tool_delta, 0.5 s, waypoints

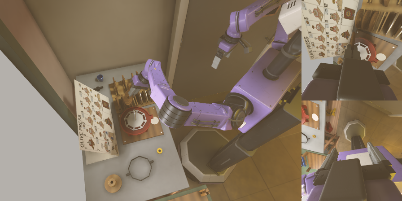R 351 653 627, 0 100 0, 70 0 71, 94. L -88 854 560, -53 83 -15, 79 55 26, 7. Base. Camera 1085, 2 86 52, 100 -2 0

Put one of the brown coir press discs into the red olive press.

R500500500 L435470468562502503493 B500500500
